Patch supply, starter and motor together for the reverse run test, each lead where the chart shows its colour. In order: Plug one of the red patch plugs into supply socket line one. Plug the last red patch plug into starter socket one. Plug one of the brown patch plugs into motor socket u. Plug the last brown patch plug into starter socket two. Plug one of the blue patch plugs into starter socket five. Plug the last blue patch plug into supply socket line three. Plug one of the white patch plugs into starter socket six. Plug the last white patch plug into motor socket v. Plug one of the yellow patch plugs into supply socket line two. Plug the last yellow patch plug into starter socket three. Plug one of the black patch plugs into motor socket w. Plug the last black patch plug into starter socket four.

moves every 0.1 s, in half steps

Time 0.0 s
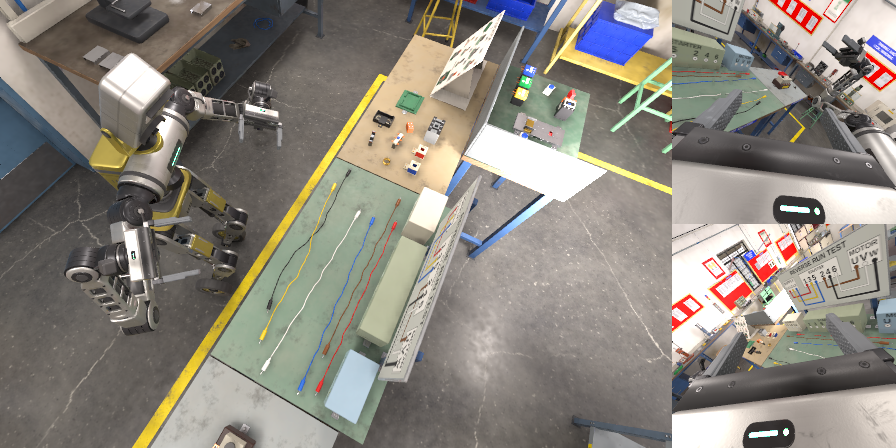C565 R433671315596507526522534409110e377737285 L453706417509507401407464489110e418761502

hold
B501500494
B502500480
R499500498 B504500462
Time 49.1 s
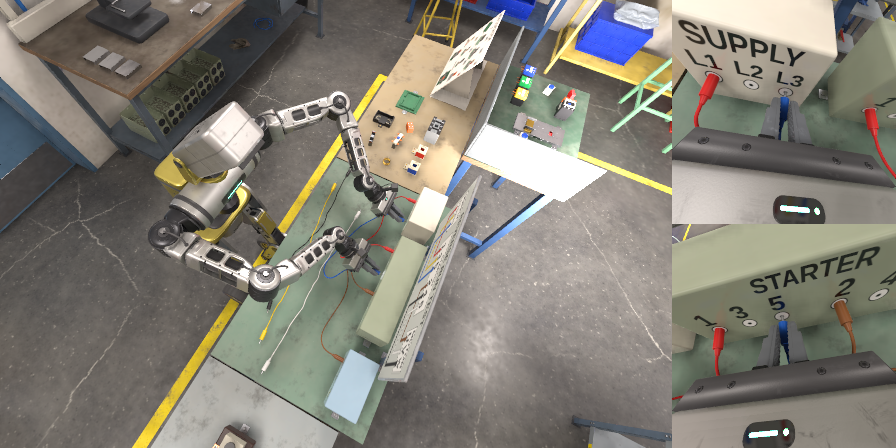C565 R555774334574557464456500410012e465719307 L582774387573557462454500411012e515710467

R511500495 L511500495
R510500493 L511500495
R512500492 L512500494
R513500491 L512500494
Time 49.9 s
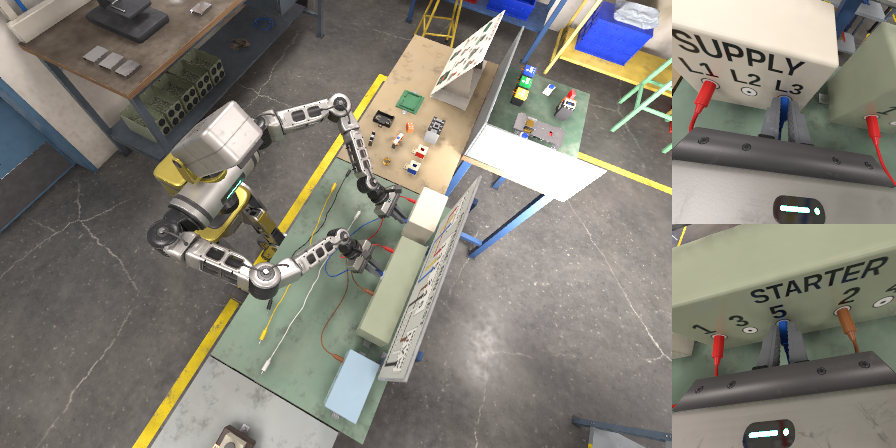C565 R558774333573558464455500411012e466720308 L584774386573557463455500411012e516710464

L520500490
hold
R517500489 L516500492
R512500492 L512500494
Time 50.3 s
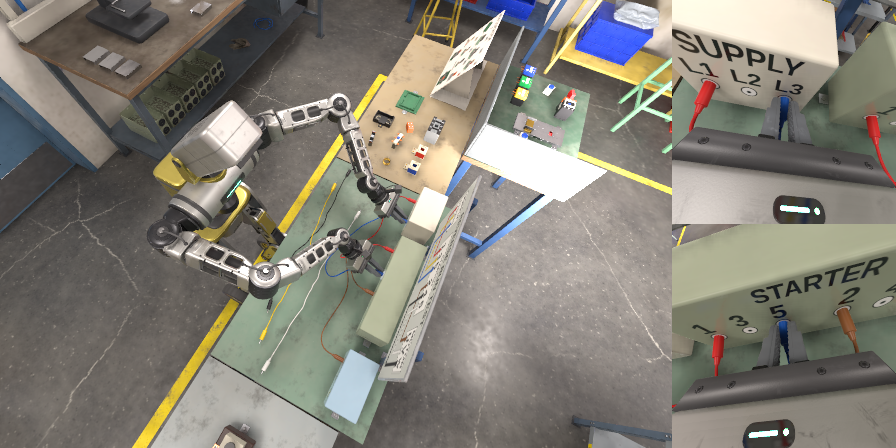C565 R558774333573558464455500411012e466720308 L584774386573558463455500411012e516710463

R508500494 L509500495
R504500495 L505500497
R499500498 L500500500
R497500499 L498500501
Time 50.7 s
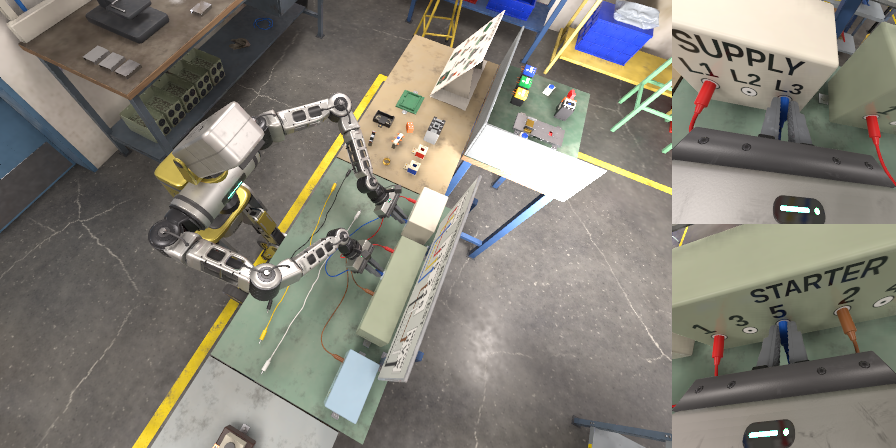C565 R558774333573557464455500411012e465720308 L584774386573557463454500411012e516710464

hold
hold
R499500498500500500514 L500500500500500500514
hold
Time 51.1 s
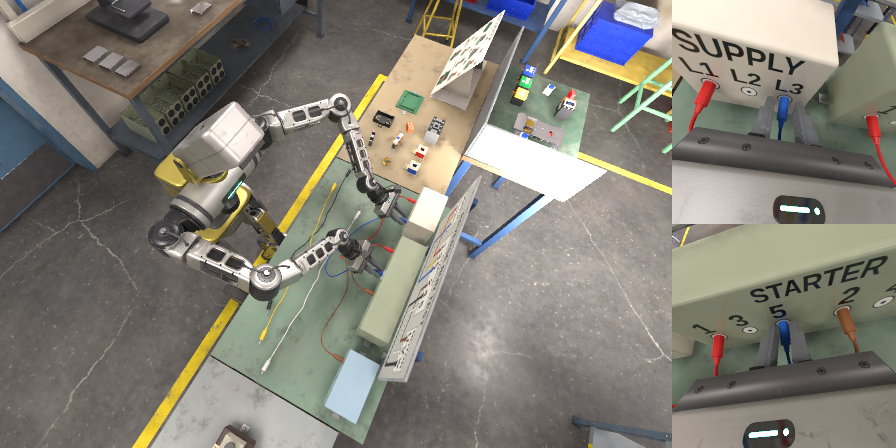C565 R558774333574557464456501410017e465720307 L584774386573557462454500411026e516710464

hold
R495498503 L496498502
R484488508 L491494505
R469474514500502500500 L488488506
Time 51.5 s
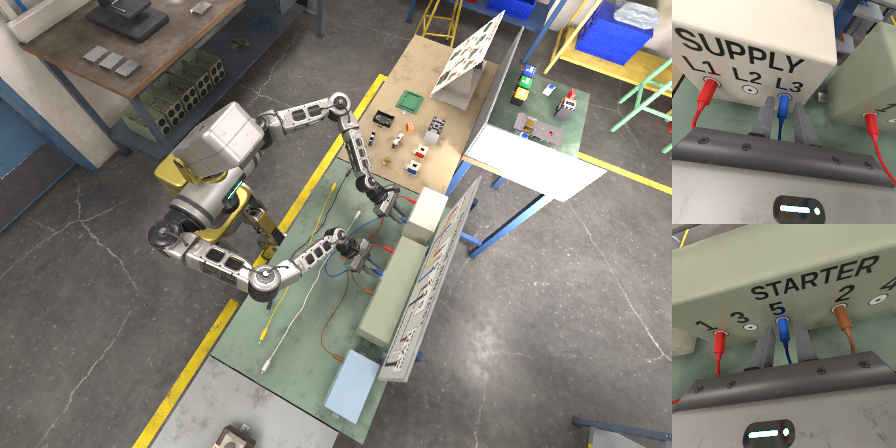C565 R555772333573557464455500411026e465719307 L583773386573557462454500411026e515710465

R452464516500512500500e497472490 L480484510
R437460509500522500500e499468494 L475482513
R428464494498530501500 L473480514500490500500
R422468475500534500500 L471478513500478500500
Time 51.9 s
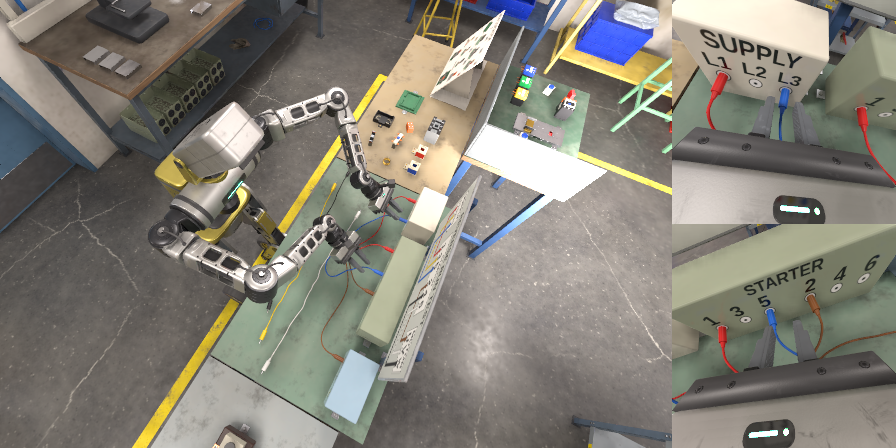C565 R541764334567557452441500419026e464713305 L578769389575557466459500409026e513709469

R424482456501536502500 L468480512501470502500
R428492442501538502500 L468482512501464502500
R432498436500538500500 L467484510500462500500e513488469
R431500434500538500503 L466486508500462500503
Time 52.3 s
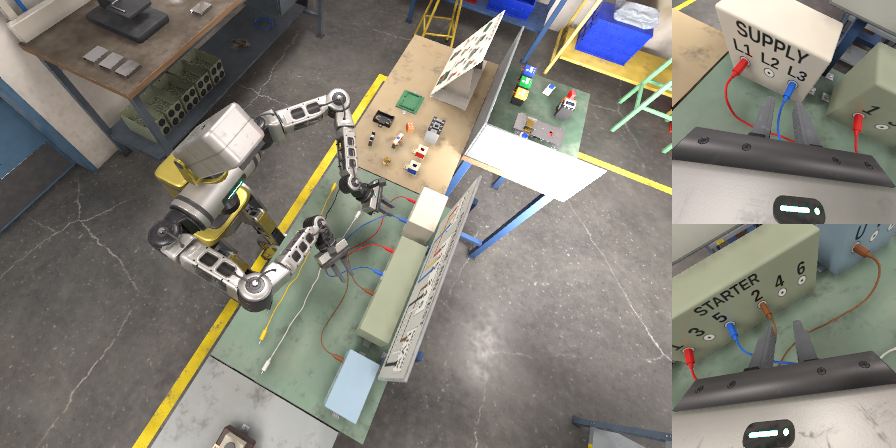C565 R526762322552557436422501438028e461712299 L570765392581557487484500401026e515707466

R431500434501538502500e479496468 L464486509500462500500
R433498435501538502500e481486472 L464488509498462501500
R433498435500538500500e480470474 L463492507500462500500
R432500436500538500504e483464480 L462492506501462502504
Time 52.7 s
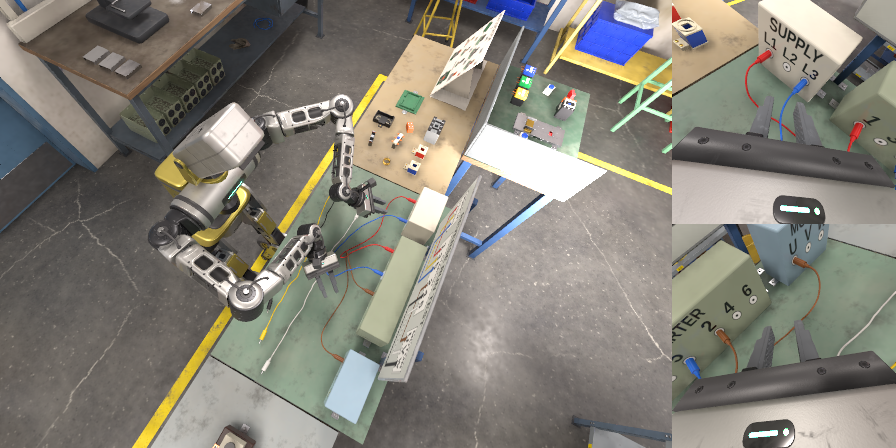C565 R511762308532558425408501461033e457709292 L562763393581557509512499401033e518705457

R432502436499538503500e481464480 L461498507501462502500
R434498437501536502500e476456479 L462496504500462500500
R434500437501536502500e474458480 L462498504500462500500
R434498437500536500500e472458481 L461496502501462502500e508500444
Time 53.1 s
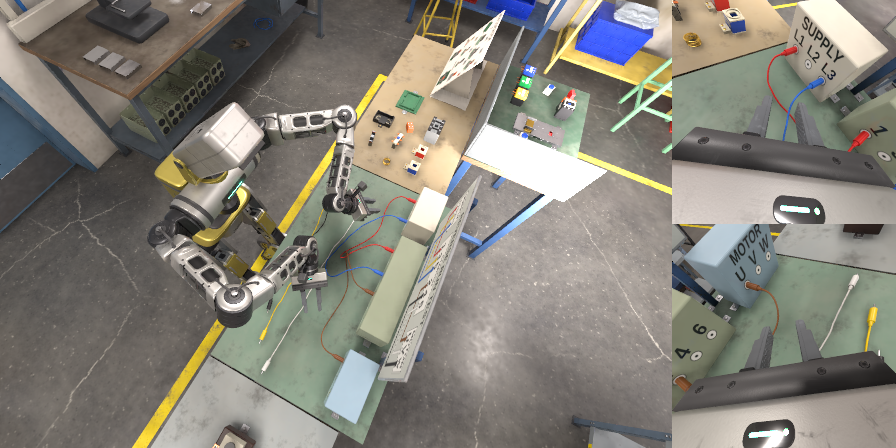C565 R497762294511558419401500487033e452700287 L554762394575558532539499408033e520706446

R432498438500538500500e469466478 L459500503501462502500e505484439
R432498438501538502503e466480473 L461502502500462500503e500476439
R432498438501536502500e464478473 L462504504500462500500e498476443
R432500438500536500500e461482473 L462508504500462500500e495478446
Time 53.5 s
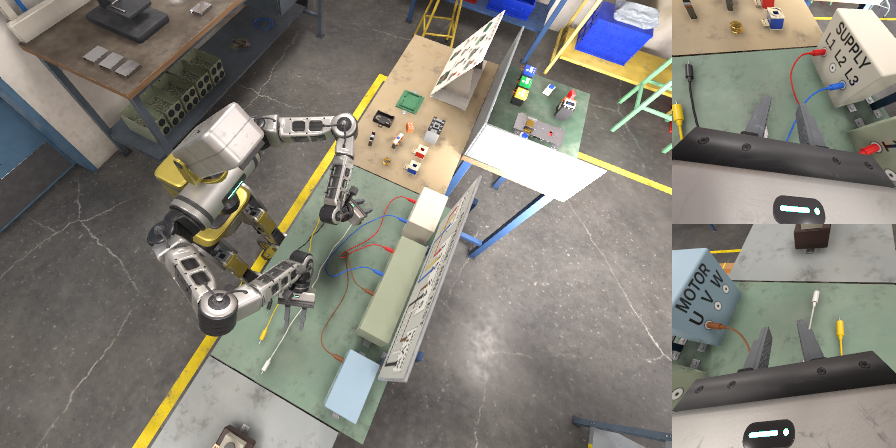C565 R482761281489559420401500514036e444695282 L545763395563558551563499423036e521702434

R432498438500536500500e457492468 L465516507501462502500e493482447
R434500437500536500500 L470524506501462502500e492488450
R437506438500536500500 L479530506498462501500e492492453
R440516439501534502500 L487536509498464501500e495508464
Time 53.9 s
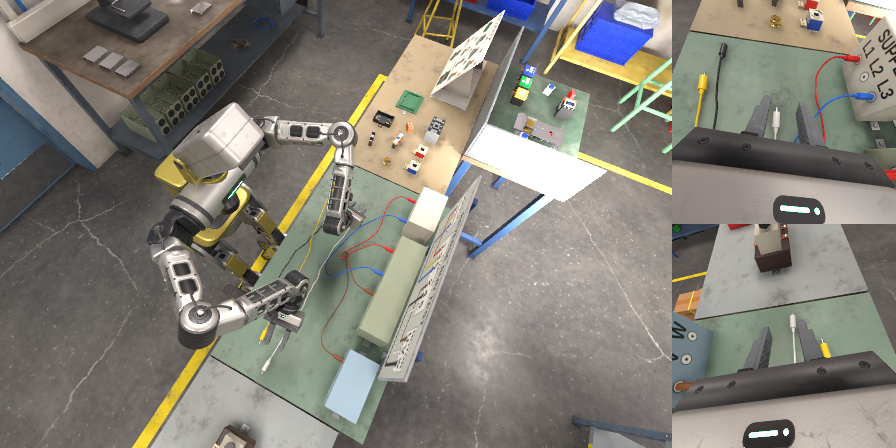C565 R468762267468559426408500540036e434694275 L540768396546558567583499444036e519699423

R448538437501524502500 L496540509498476501500e501522484
R458560440500512500500e466540473 L503542510500488500500e503528492
R475562455 L506536508500496500500
R488552472 L505526504
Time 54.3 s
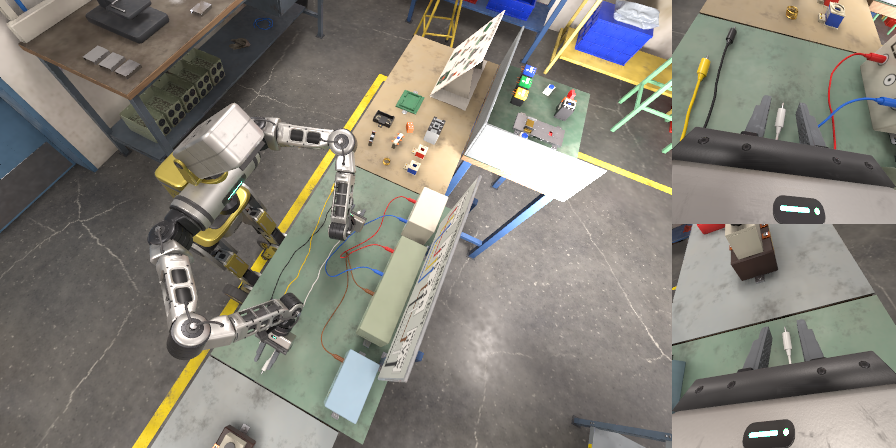C565 R461774256461559429412500548036e427701269 L540776398540559571587500451036e519704420

R498532487500500500500 L504514503
R502518495 L504508503
hold
R500502500
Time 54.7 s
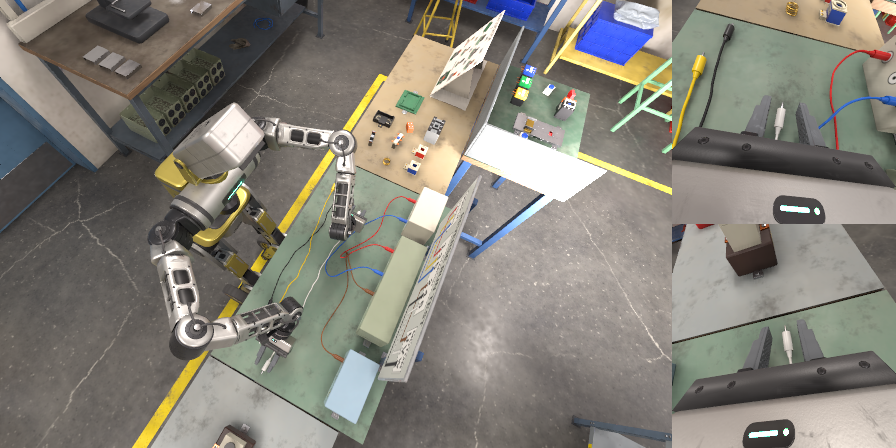C565 R461777255461559429412500548036e428704269 L541778399540559571587500451036e520706420

hold
R500500500
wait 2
R502510499500500500489 L499510498500502500489
R502520499500500500484 L500520496500502500484
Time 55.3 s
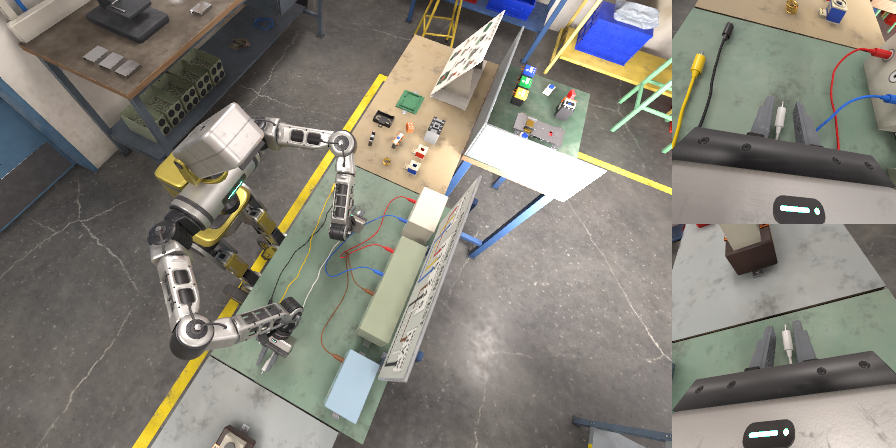C565 R461779255461559429412500548020e428704269 L541779398540559570587500450020e520706420

R502528499 L500530496500502500500
R503530501 L501532497500502500500
R501528502 L500526500
R500520500 L501518502
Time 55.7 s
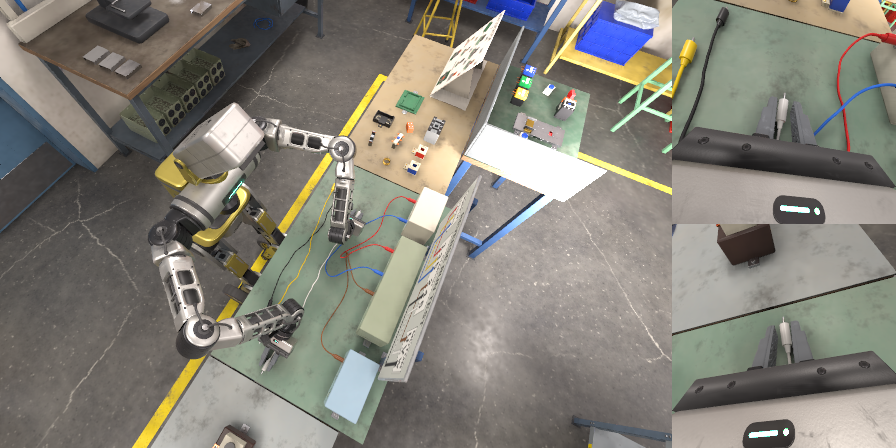C565 R461785255461559429412500548020e430708270 L541785398541559570586500450020e520710418

R500512500 L500512500
R500506500 L500508500
hold
hold
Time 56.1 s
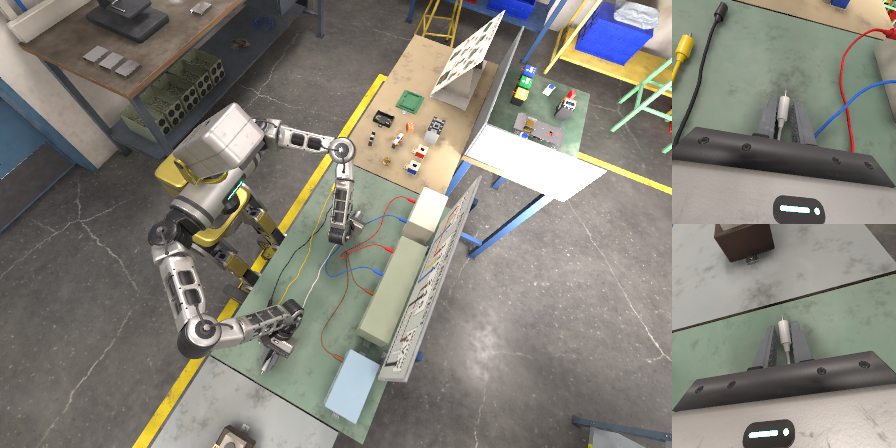C565 R461786255461559429412500548020e431709270 L541786398541559570586500450020e520711418

R500500500500502500480 L500500500500500500480
hold
R500500500500500500500
hold
